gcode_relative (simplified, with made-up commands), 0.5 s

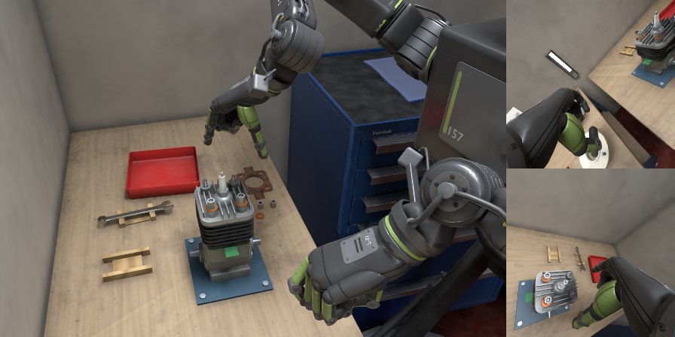R 437 -221 267, 0 0 -100, 69 -73 1, 68, tips 15 -10 124, 15 101 125, 6 44 74, -10 40 66, -21 39 59. L 435 136 233, 0 0 -100, -92 39 0, 18, tips 17 -23 106, 17 -70 108, 6 -44 74, -10 -40 66, -21 -39 60. Base. Camera 666 440 706, -31 -76 -57, -93 38 0

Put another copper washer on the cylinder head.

T1 G91 G1 X-14.8 Y-57.9 Z-17.7 A0.0 B0.2 C24.7 S32.3
T1 M100 (thumb) 1.2 17.2 -17.0
T1 M100 (index) 0.9 -14.6 -17.4
T2 G91 G1 X-0.4 Y-0.7 Z0.3 A0.0 B0.0 C0.0 S18.5
